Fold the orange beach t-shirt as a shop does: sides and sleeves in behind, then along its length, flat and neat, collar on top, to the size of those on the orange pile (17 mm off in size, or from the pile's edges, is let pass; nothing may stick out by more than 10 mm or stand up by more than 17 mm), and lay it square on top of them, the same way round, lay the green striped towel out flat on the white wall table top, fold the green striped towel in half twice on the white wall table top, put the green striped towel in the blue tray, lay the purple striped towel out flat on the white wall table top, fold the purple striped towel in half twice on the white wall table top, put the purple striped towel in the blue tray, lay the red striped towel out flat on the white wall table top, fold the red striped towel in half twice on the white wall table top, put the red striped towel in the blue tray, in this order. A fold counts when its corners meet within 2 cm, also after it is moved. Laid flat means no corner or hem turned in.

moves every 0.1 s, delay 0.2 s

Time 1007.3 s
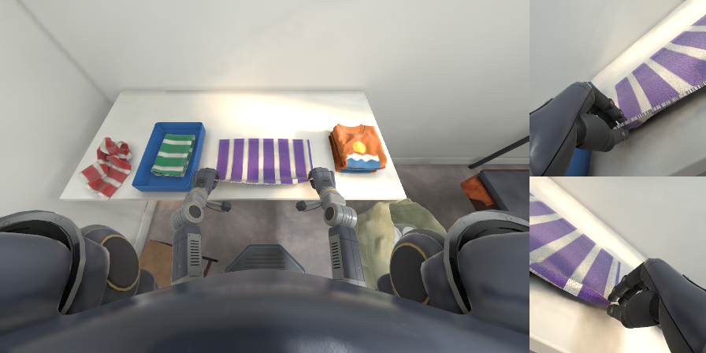C562 R549658333498591542497458591002t515539624i521557626m504555625r487553622l471555610e546619211 L452658333501591542497542409002t515462625i521444626m504445626r487448622l471445610e466619213 E500562

Rt500491500i500506499r501507498l501507499 Lt500509500m500491499r501491500l501492499
Rm500505500r500505499l501504499 Lt500503500i500498500l501496500
Rm500501500
Lm500499500l501499500
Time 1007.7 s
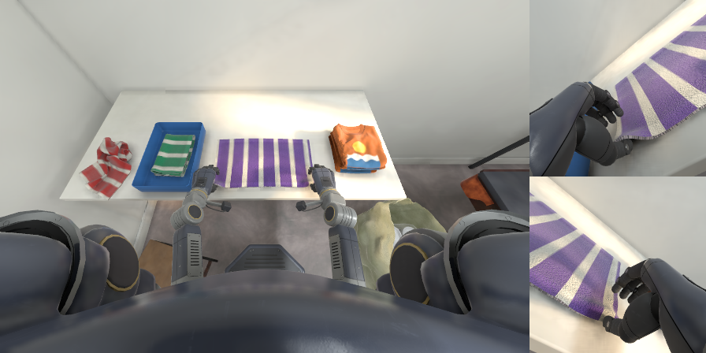C562 R549658333498591542497458591037t515521624i521573626m504572625r488571622l472573610e546619211 L452658333501591542497542409035t515479624i521427625m504429625r488430622l472427609e466619213 E500562

Rt500501500
hold
R500499498 L500499498
R500499497 L500499497
R500499496 L500499496
R500499496 L500499495
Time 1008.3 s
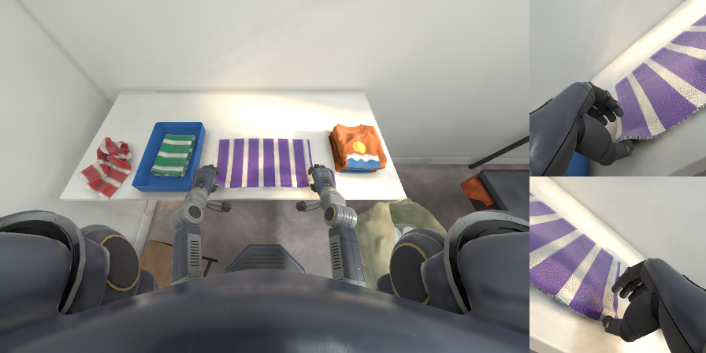C562 R549658333498591542497458591036t515521624i521573626m504573625r487573622l473575609e546619211 L452658333501591542497542409037t515479624i521428625m504428625r488428622l473425609e466619213 E500562

R500499496 L500499495
R500499495 L500499496
R500499495 L500499496
R500499496 L500499495
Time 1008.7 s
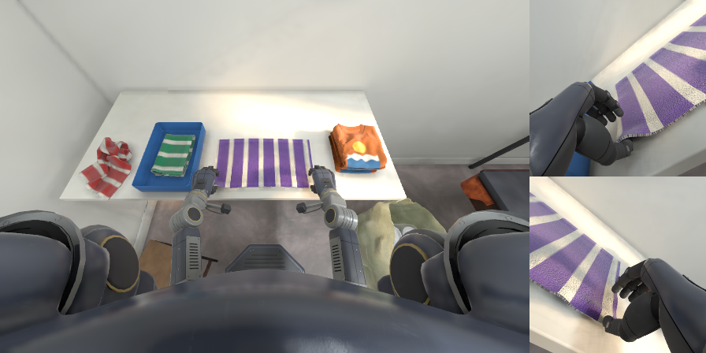C562 R549657332498591542497458591036t515521624i521573626m504573625r487573622l473575609e546618210 L452657331501591542497542409037t515479624i521428625m504428625r488428622l473425609e466618211 E500562

R500499496 L500499495
R500499495 L500499496
R500499495 L500499496
L500499496
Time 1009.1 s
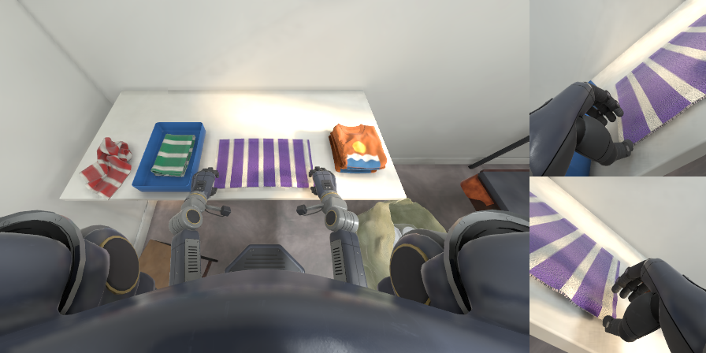C562 R549657330498591542497458591036t515521624i521573626m504573625r487573622l473575609e546617208 L452657329501591542497542409037t515479624i521428625m504428625r488428622l473425609e466617210 E500562

hold
R500500499
hold
L500500500
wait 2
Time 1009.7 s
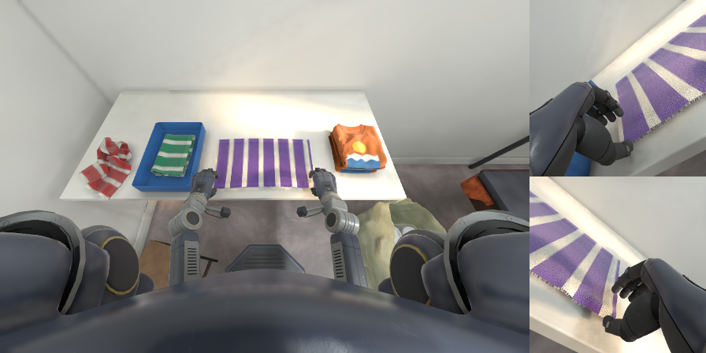C562 R549657329498591542497458591036t515521624i521573626m504573625r487573622l473575609e546617207 L452657328501591542497542409037t515479624i521428625m504428625r488428622l473425609e466616208 E500562

L500500500
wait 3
Le496501499
Le492501498
Le490501498
R499496501499500500500 L500496501499500500500
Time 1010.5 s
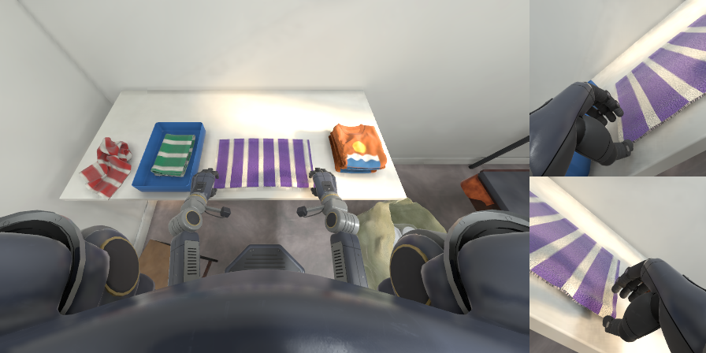C562 R549657329498591542497458591036t515521624i521573626m504573625r487573622l473575609e546617207 L452657329501591542497542409037t515479624i521428625m504428625r488428622l473425609e465616208 E500562

R499490502498500500500 L500490502498500500500
R500484504496500500500 L500485504496500500500
R500481507495499500500 L501482506494500500500
R499482512494500500500 L501482511494500500500
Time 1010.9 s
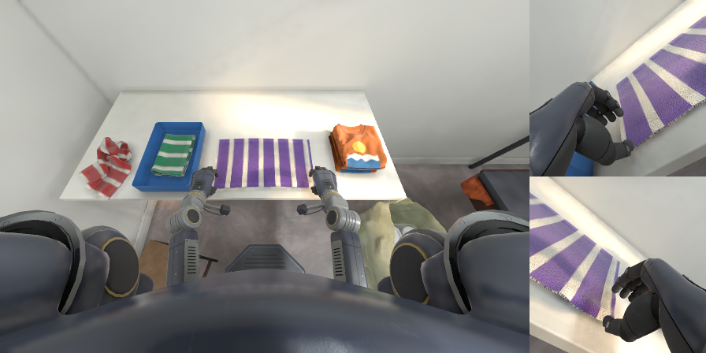C562 R549654329498592540497460592036t515521624i521573626m504573625r487573622l473575609e545617208 L452654329501592540497540409037t515479624i521428625m504428625r488428622l473425609e464617209 E500562

R499485516493500499500 L500485517493500500500
R500488522493500499500 L500488522493499500500
R499489527494500500500 L500489526494499500500
R500490530494501500500 L500490530494500500500
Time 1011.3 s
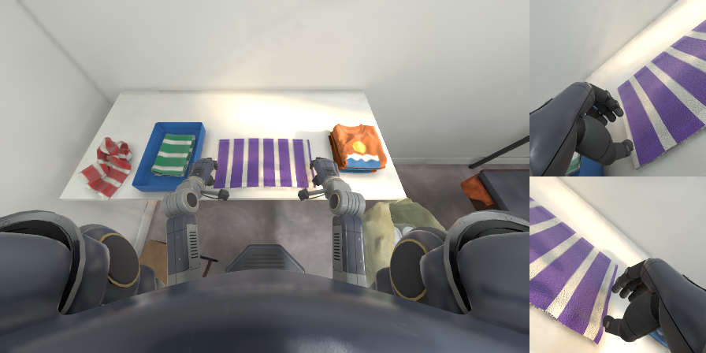C562 R549647335499595531496469595036t515521624i521573626m504573625r487573622l473575609e544622217 L452647335501595531497531405037t515479624i521428625m504428625r488428622l473425609e464622219 E500562

R500491531494501500500 L500491532494500501500
R499493532494501500500 L500493532494499500500
R499494532494500500500 L500494532495499500500
R500496531495500500500 L500496531495500500500
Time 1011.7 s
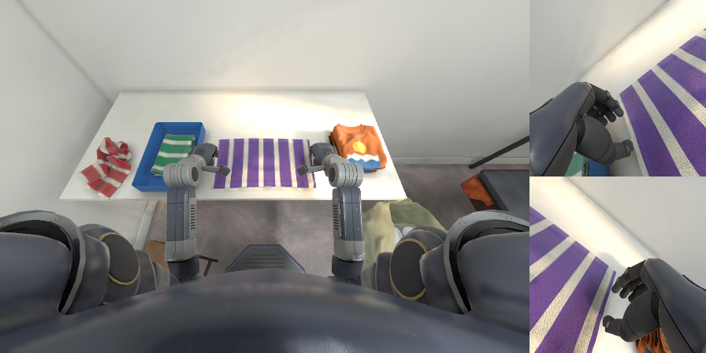C562 R548643348499598522498478598036t515521624i521573626m504573625r487573622l473575609e552629237 L452644348500598522498522402037t515479624i521428625m504428625r488428622l473425609e453629237 E500562

R499499529495500500500 L501499529494500500500
R499501527495501500500 L500501527495499500500
R499502527495501500500 L500502527495499500500
R499504527495500500500 L499504527495500500500
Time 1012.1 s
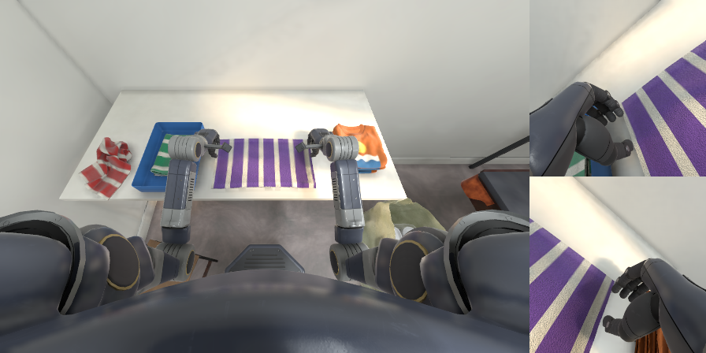C562 R548643361499599513498487599036t515521624i521573626m504573625r487573622l473575609e558629257 L452643361500599513499512401037t515479624i521428625m504428625r488428622l473425609e441629257 E500562

R500506527495500500500e510489533 L498506527495500500500
R500509526495501500500 L498508527495499500500
R500510526495501499500 L498510527495499500500
R499511525496500500500 L498511525496500500500
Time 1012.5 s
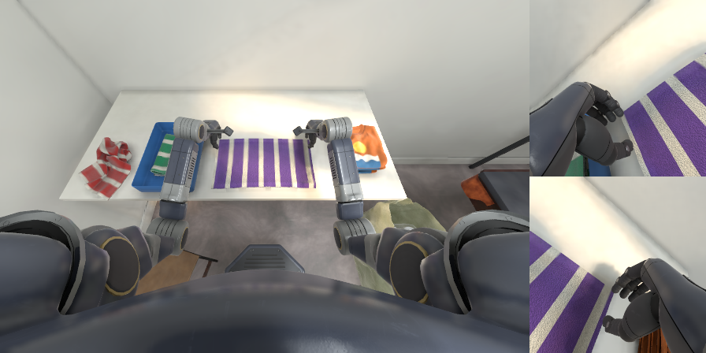C562 R548645373499600504499496600036t515521624i521573626m504573625r487573622l473575609e562625272 L451645373500600504500504400037t515479624i521428625m504428625r488428622l473425609e435624272 E500562

R499511523496500500500 L498511522497500500500
R500509517497501500500 L499509518498500500500
R500507512498501500500 L499507513498499500500
R500504506 L499504506
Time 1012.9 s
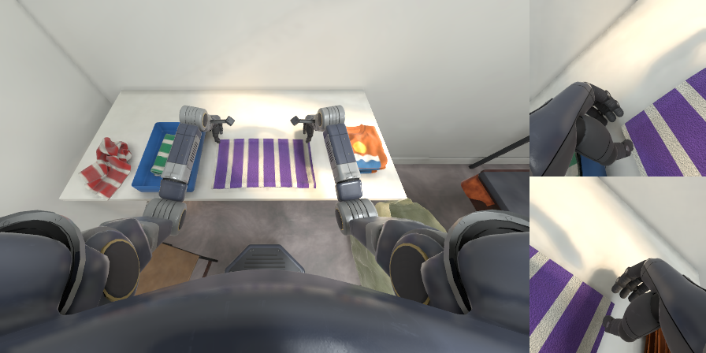C562 R547651384500600497499503600036t515521624i521573626m504573625r487573622l473575609e564619284 L451651383500600497500497400037t515479624i521428625m504428625r488428622l473425609e433618284 E500562

L499501501500500500500
R500499499
hold
L500499499
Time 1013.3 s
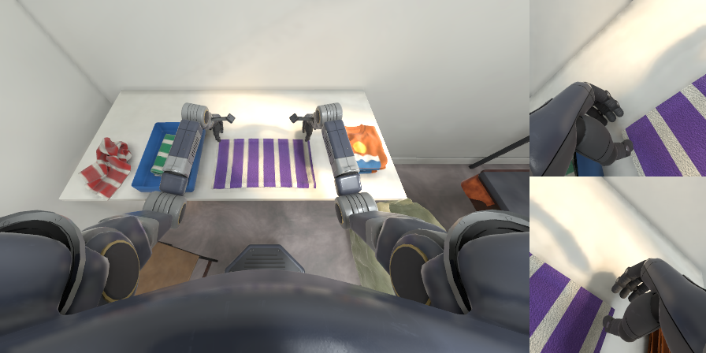C562 R547652386500600495500505600036t515521624i521573626m504573625r487573622l473575609e563617288 L450652386500600496500496400037t515479624i521428625m504428625r488428622l473425609e433616287 E500562

hold
R500500499
R500502499 L501502499
R500504499 L501505499
R500507499 L500507498
R500509498 L500509498
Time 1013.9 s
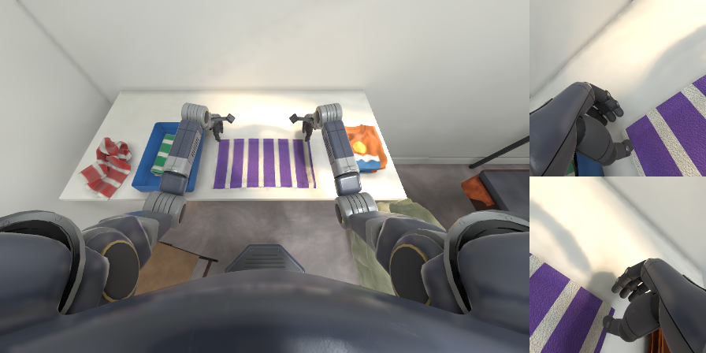C562 R547653386500600496500504600036t515521624i521573626m504573625r487573622l473575609e563617287 L450653386500600496500496400037t515479624i521428625m504428625r488428622l473425609e434616287 E500562

R500511498 L500511498
R500512498 L501511499
R500511498 L501510499
R500509499 L500509499
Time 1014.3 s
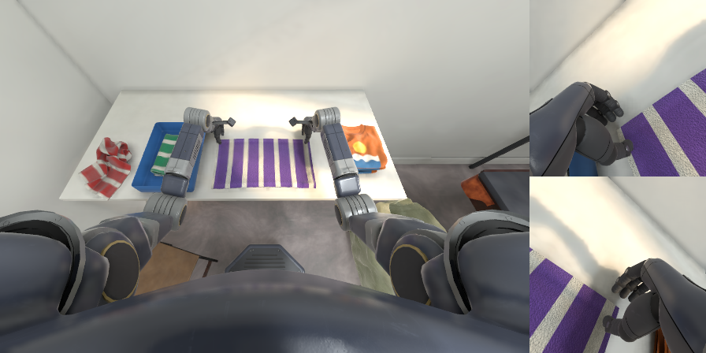C562 R548657386500600496500504600036t515521624i521573626m504573625r487573622l473575609e563618287 L450657386500600496500496400037t515479624i521428625m504428625r488428622l473425609e434617286 E500562

R500506499 L500507498
R501504499 L500504498
hold
L500501499
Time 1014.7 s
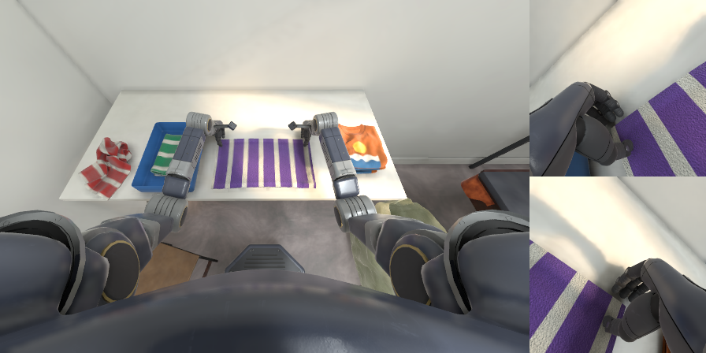C562 R547661386500600496500504600036t515522624i521573626m504573625r487573622l473575609e563619286 L450661386500600496500496400036t515479624i521428625m504428625r488428622l473425609e434618286 E500562

hold
hold
R500500498t499504500i500494500m500495500r500495500l500495500 L501500498t500495500i500504500m500505500r500506500l500504500
R500500496 L501500496
R500500496t500504500i500494500m500495500r500495500l500495500 L500500496t500495500i500504500m500505500r500506500l500504500
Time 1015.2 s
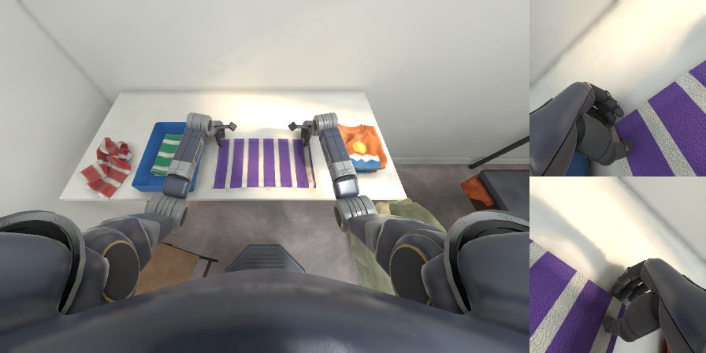C562 R548662386500600496500504600036t515522624i521572626m504573625r487573622l473575609e563619286 L451662386500600496500496400036t515479624i521428625m504428625r488428622l473425609e435618286 E500562

R500500496t500504500i500494500m500495500r500495500l500495500 L500500496t500495500i500504500m500505500r500506500l500505500
R500500496t500504500i500494500m500495500r500495500l500495500 L500500496t500496500i500504500m500505500r500506500l500505500
R500500496t500504500i500493500m500495500r500495500l500495500 L500500496t500496500i500504500m500505500r500506500l500505500
R500500496t500504500i500493500m500495500r500495500l500495500 L499501496t501495500i500505500m500505500r500506500l500505500
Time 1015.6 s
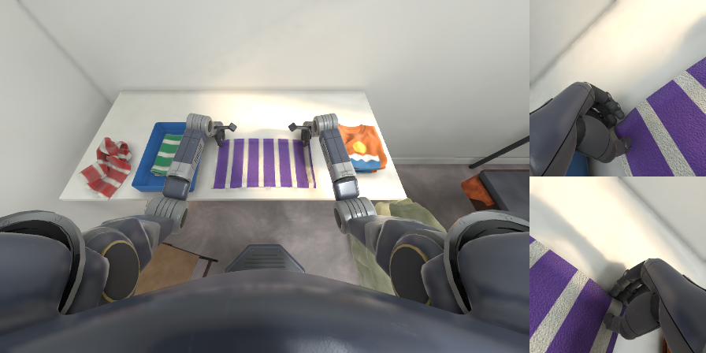C562 R548661385500600496500504600025t515526624i521565626m504566625r487566622l472569609e563619285 L451661385500600496500496400025t515474624i521433625m504434625r488435622l473431609e435618285 E500562

R500500496t500504500i500493499m500495500r500495500l500495500 L499501496i500505500m500505500r500506500l500505500
R500500496t500504500i500493499m500494499r500495500l500495500 L500500496t500496500i500505500m500506500r500506499l500506500
R500501496t500504501i500494500m500494500r500495500l500495500 L500501496t500495500i500505500m500506500r500506499l500506500
R500501496t500504500i500495500m500495500r500495500l500495500 L499501496t500496500i500505500m500506500r500506500l500506500
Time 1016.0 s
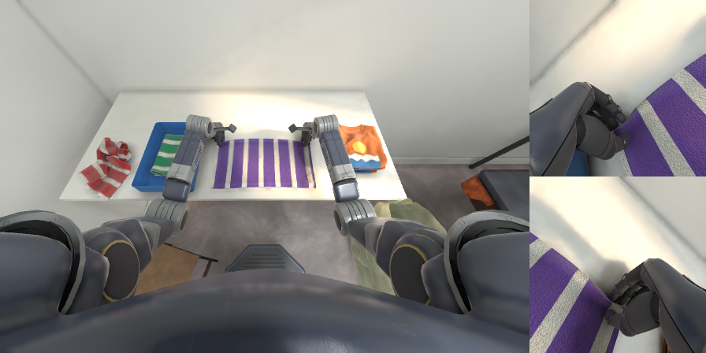C562 R547661384500600496500504600012t515532624i521556626m504560626r487560622l472562609e563620284 L451661384500600496500496400014t515469624i521439625m504441626r487443622l472437609e435619284 E500562

R500500496t500505500i500494498m500495500r500495500l500495500 L499500496t501495500i500505500m500506500r500505500l500506500
Rt500506500m500494500r500495500l500495500 Lt500495500i500506500m500506499r500504500l500506500
R501501498t500502499i499497499m500494499r500494500l500495500 Lt500494500i500507499m500507499l500506500
Rt500505498m501497498r500495500l500495500 Lt501496499i500508498
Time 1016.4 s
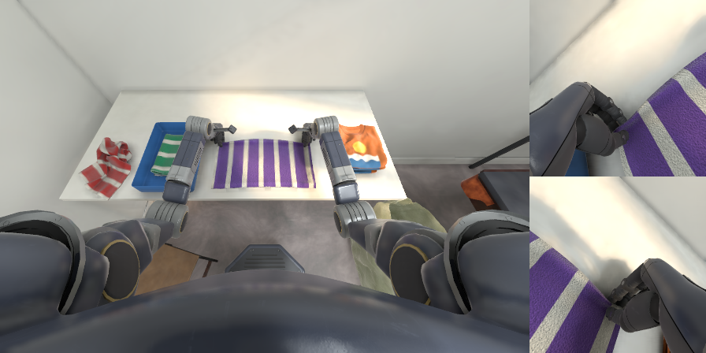C562 R547661383500600496500504600003t515535625i522552626m504554626r487553622l472556609e563620283 L451661383500600496500496400004t515464625i521444626m504447626r487451622l472445610e435620282 E500562

Rt500512497i499493498m501496498 Lt501493498i500505498m501504498
R500501499t501518495i499490497m501495498 L500502498t501486496i499508497m501506497
Rt502521493i499489496m500494497 Lt502480494i499511496m501507496
Lt502479493i499512496m501508496
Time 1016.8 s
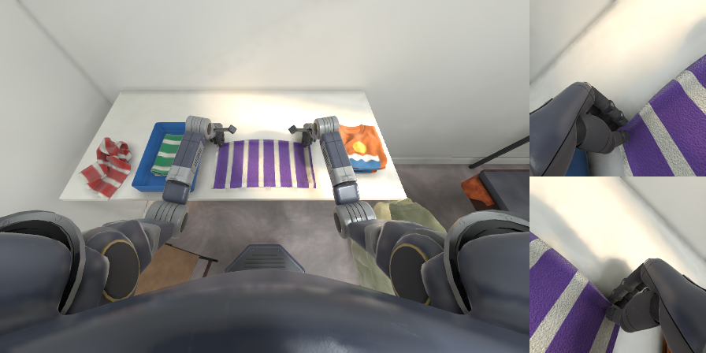C562 R548661382500600496500504600002t515535625i521551626m504552626r487547622l472550609e563621282 L451661382500600496500496400002t515465625i522447626m504449627r487453622l472451610e435620282 E500562

hold
Rm501493497 L500501499
R500499499 L500499499
R500497499501499500500 L500497499
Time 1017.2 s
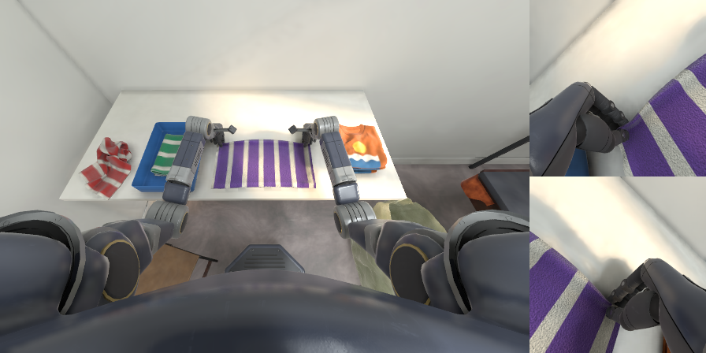C562 R548661382500600496500504600001t515535625i522551626m503552626r487547622l472549609e563621283 L451661382500600496500496400001t515464625i522447626m505448627r487453622l472451610e435620282 E500562

R500493498 L500494498501500500500
R500490498502500500500 L500490497502500500500
R500488498 L500488497502500500500
R500489497502500500500 L500489498502500500500
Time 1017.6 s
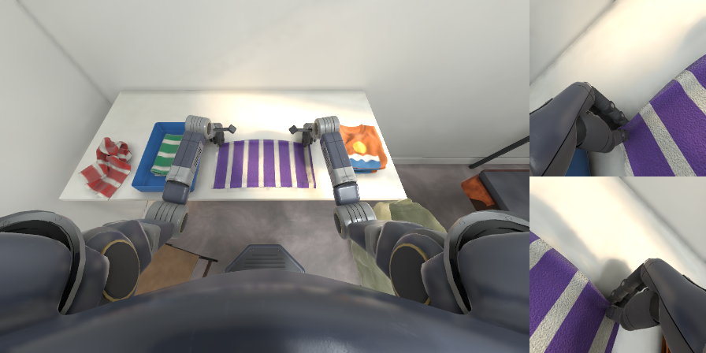C562 R548660382500600496499504600001t515535625i522551626m504552626r487547622l472549609e563621281 L451660382500600496500496400001t515464625i522447626m505448627r487453622l472451610e435620282 E500562

R500491498 L500492498
R500495499 L500494498501500500500e496499501
R500497499
R500498499
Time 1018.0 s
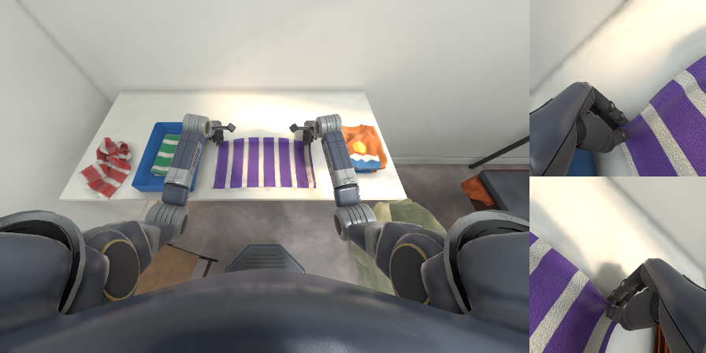C562 R548656381500600499499501600001t515535625i522551626m504552626r487547622l472549609e563621281 L451656381500600499500499400001t515464625i522447626m505448627r487453622l472451610e435620281 E500562

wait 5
L500499499
hold
hold
R500496496501500500500 L500496496501500500500
R500493493502500500500 L500492492502500500500
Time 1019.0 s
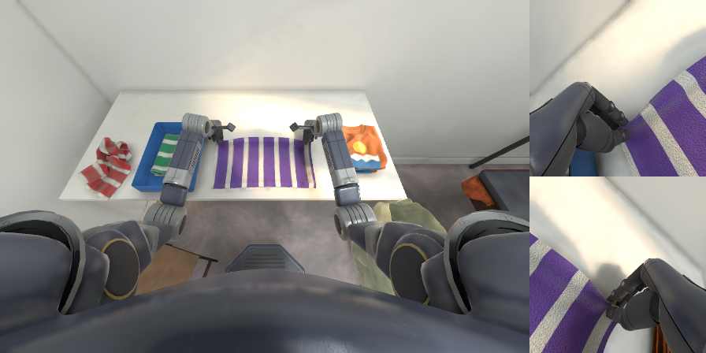C562 R548655381500600499499501600001t515535625i522551626m504552626r487547622l472549609e563621281 L451655381500600499500499400001t515464625i522447626m505448627r487453622l472451610e434620281 E500562

R500490489503500500500 L500489488503500500500
R500487485504500500500 L500488486503500500500
R500486482504500500500 L501487483504500500500
R501487481504500500500 L501487481504500500500
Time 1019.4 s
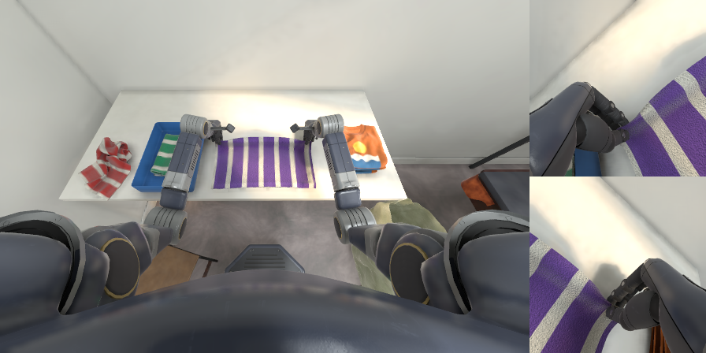C562 R548653379500600501499499600001t515535625i522551626m504552626r487547622l472549609e563623278 L451652378500600502500502400001t515464625i522447626m505448628r487453622l472451610e434622277 E500562

R500489480504500500500 L501489480504500500500
R500491480504500500500 L501491479504500500500
R500492479504500500500 L501492478504500500500
R500493477504500500500 L500493477504500500500
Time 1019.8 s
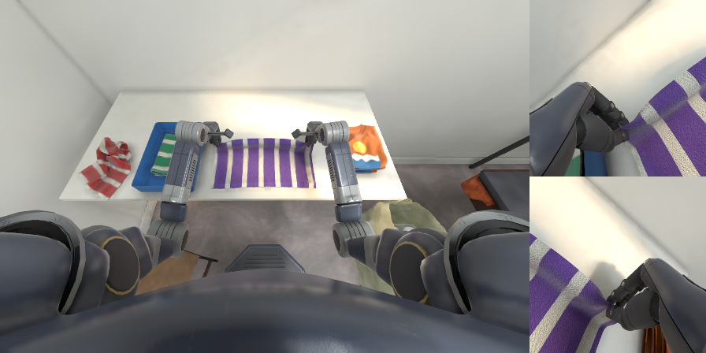C562 R548647371500600508500492600001t515536625i522551626m504552627r487547622l472549609e561626270 L451647371500600508500508400001t515464625i522447626m505448628r487453622l472451610e436625269 E500562

R500495476504500500500 L501494476504500500500
R500496477504500500500 L501496476504500500500
R500498477504500500500 L501498477504500500500
R500500477504500500500 L500500477504500500500
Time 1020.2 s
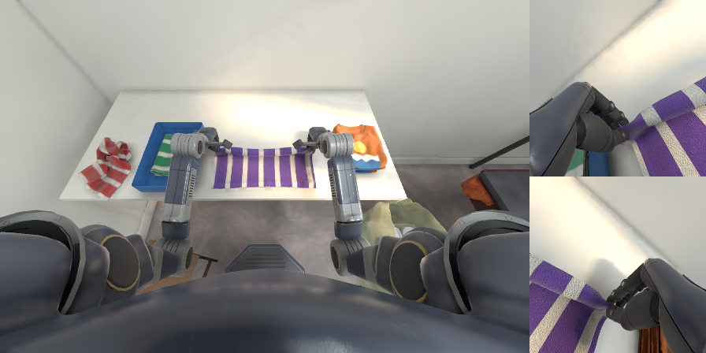C562 R548644362500599514500486599001t515536625i522551626m504552627r487547622l472549609e559629258 L451644362500599514500514401001t515463625i522447626m505448628r487453622l472451610e440628258 E500562

R500504477504500500500 L500504477504500500500
R500506477505500500500 L501507477505500500500
R500508478505500500500 L501508477505500500500
R500510478505500500500 L500510478505500500500
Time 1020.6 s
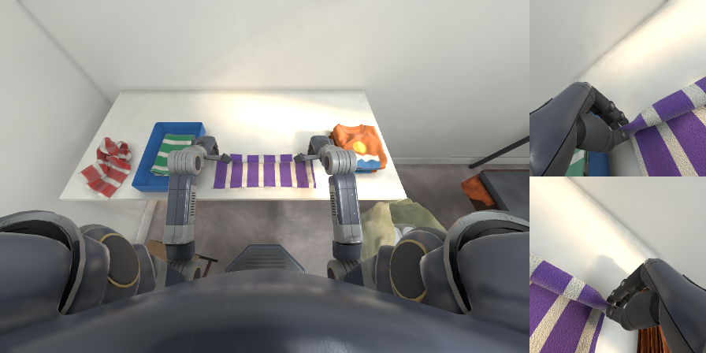C562 R548645353500598521500479598001t515536625i522551626m504552627r487547622l472549609e555630245 L452644352500598521501521402001t515463625i522447626m505448628r487453622l472451610e448630245 E500562

R500511479504500500500 L500511479505500500500
R500511480504500501500 L500511479504500500500
R500512481505500501500 L501512480504500500500
R500514481504500500500 L501514481504500500500
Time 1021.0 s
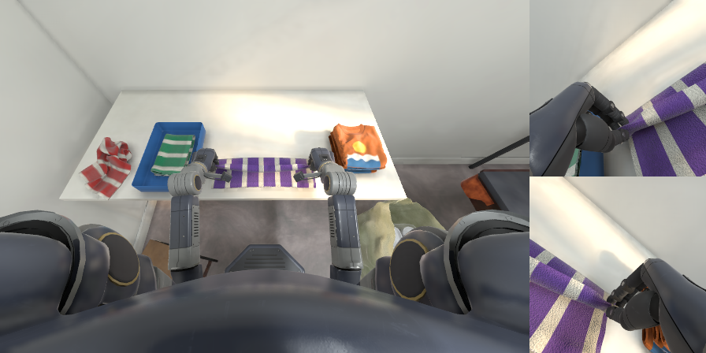C562 R548649344500596527500473596001t515536625i522551626m504552627r487547622l472549609e549627230 L452649344500596528501528404001t515463625i522447626m505448628r487453622l472451610e458627230 E500562

R499514482504500500500e489488475 L500514483504500500500
R500512485504500500500 L500512485504500500500
R500509489503500500500 L500509488503500500500e506491485
R499507492503500500500 L500507492503500500500e504494490
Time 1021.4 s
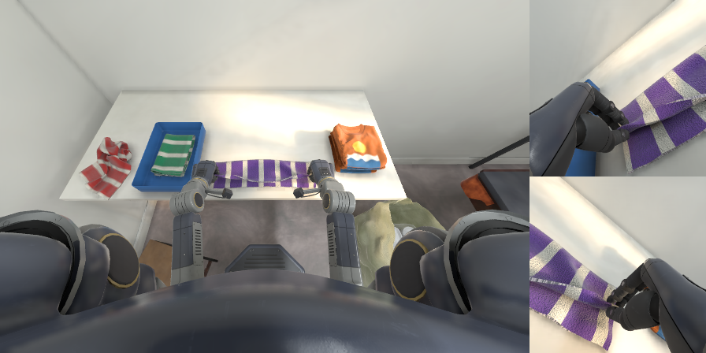C562 R548654336499594534500466594001t515536625i522551626m504553627r487547622l472549609e544622218 L452654336500594534501534406001t515463625i522447626m505448628r487453622l472451610e464622218 E500562

R500504495 L499504496
hold
hold
hold
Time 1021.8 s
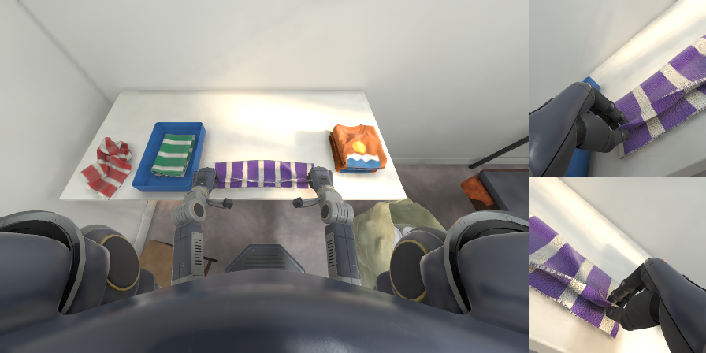C562 R548658333500593538500462593001t515536625i522551626m504553627r487547622l472549609e543620213 L452658333500593538501538407001t515463625i522447627m505448628r487453622l472451610e465619213 E500562

hold
Rt501517494i499492497m500496497r500503500l499502501 Lt501483494i498509496m499506496r500498501l500498500
Rt500503498i499505500m500507499r499511501l498510502 Lt500498498i499496500m499493499r500492500l498488501
Rt500487499i499518501m500517499r499522502l499522501 Lt500514499i499484500m500485499r499472502l499476501
Rt500482500i499520500m500521500r500521500l500523500 Lt500520500i499482500m501475500r499474500l501476500
Rt500482500i500521498m500516500r501514499l501515499 Lt500519500i499483499m500483499r501482499
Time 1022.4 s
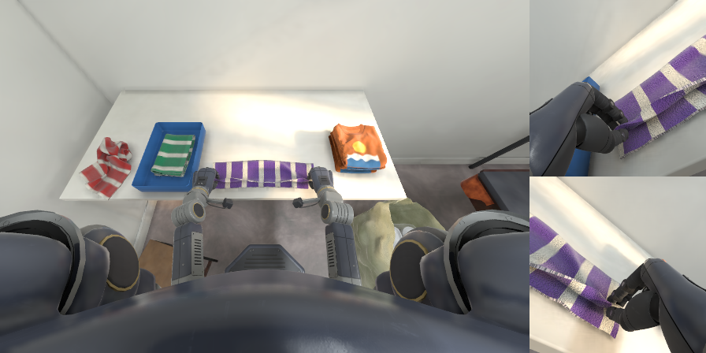C562 R548658333500593538500462593005t515535625i521553626m504557626r487554622l471556611e543620213 L452658333500593538501538407004t515463624i522443627m504444627r487447622l471443610e465619213 E500562

Rt500491499i500512498r501509498l502508499 Lt500509500l502492499
Rt500497499r500506499l501505499 Li500496499
Ri500501500r500504500 Ll500498499
hold
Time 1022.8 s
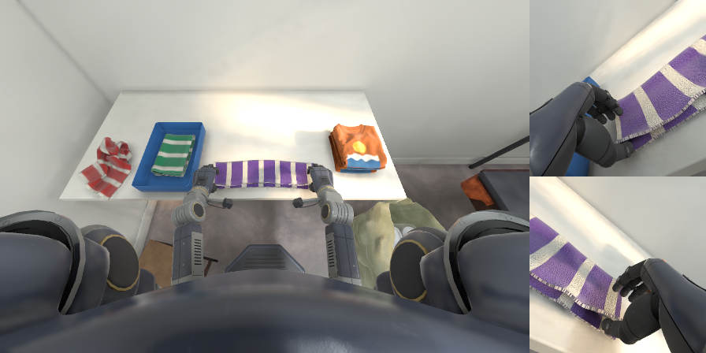C562 R548658333500593538500462593044t515517624i521576625m504576626r487574622l472576610e543620213 L452658333500593538501538407043t515482624i521425626m504424626r488424622l473422610e465619213 E500562

hold
Rt500500501 L500499499
R500499498 L500499498
R500498497 L500499497
R500498496 L500498496
R500498496 L500497495
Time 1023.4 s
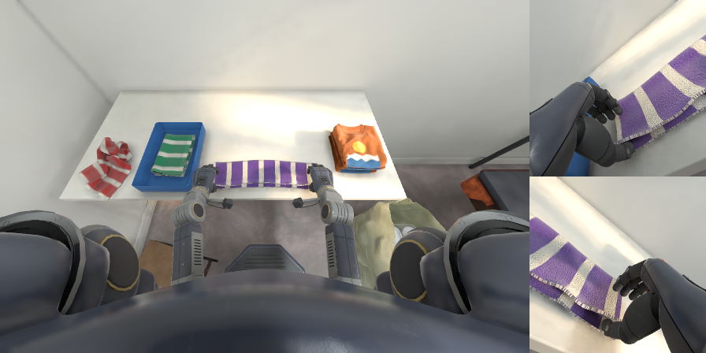C562 R548658333500593538500462593045t515517624i521576625m504576626r487577622l472579609e543620212 L452657332500593538501538407044t515483625i521424625m504424626r488423622l472421609e465619213 E500562

R500498495 L500497495
R500498495 L500498496
R500498495 L500498495
R500497495 L500498495
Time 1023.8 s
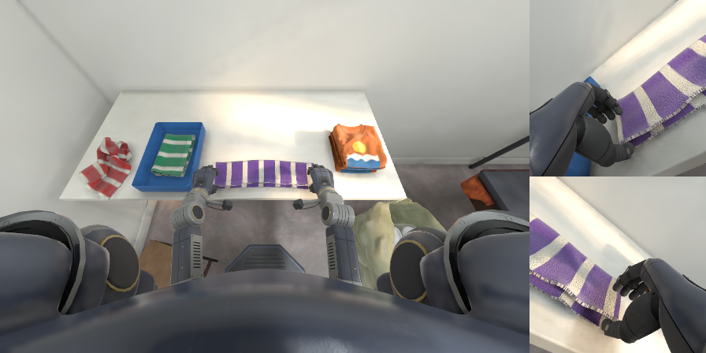C562 R548657331499593538500462593045t515517625i521576625m504576626r487577622l472579609e543619211 L452657331500593538501538407044t515483625i521424625m504424626r488423622l472421609e466618212 E500562

R500497495 L500497495
R500498495 L500497496
R500498496 L500498495
R500498496 L500499495
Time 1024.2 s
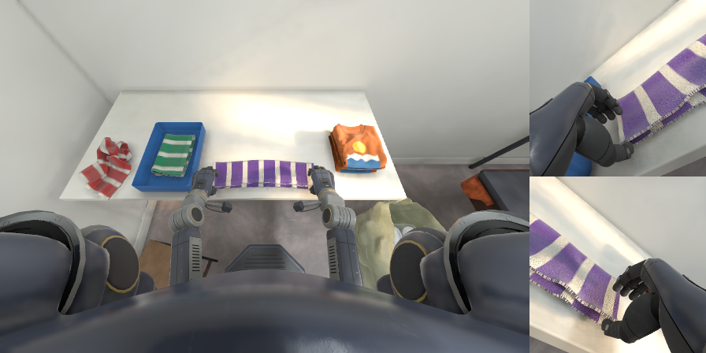C562 R548656329500593538500462593045t515517625i521576625m504576626r487577622l472579609e543617209 L452656329500593538501538407044t515483625i521424625m504424626r488423622l472421609e466617210 E500562

R500498496 L500498496
R500498496 L500498497
hold
hold
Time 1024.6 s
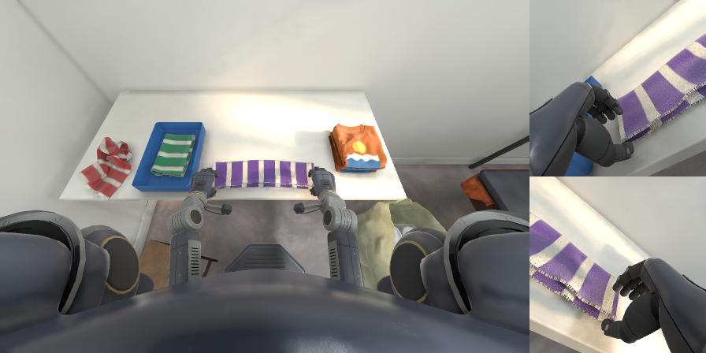C562 R548655328500593538500462593045t515517625i521576625m504576626r487577622l472579609e543616207 L452655327500593538501538407044t515483625i521424625m504424626r488423622l472421609e466616208 E500562

hold
R501494499500499500500 L501493500499502500500t500501500i500499500m500499500r500499500l500499500
R503486497500498500500 L503485500499505501500
R506479496500497500500 L506479500498508501500
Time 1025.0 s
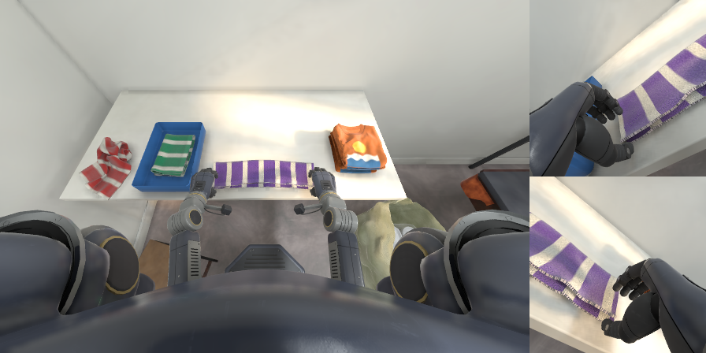C562 R548655327499593538500462593045t515517625i521576625m504576626r487577622l472579609e543616207 L452655327500593537500537407044t515483625i521424625m504424626r488423622l472421609e466615208 E500562

R507476494500496500500 L510476501497510500500
R510475494500496500500 L514477502497512500500
R514477494500495500500 L518481503497515500500
R517479495500494500500 L523483504496516501500
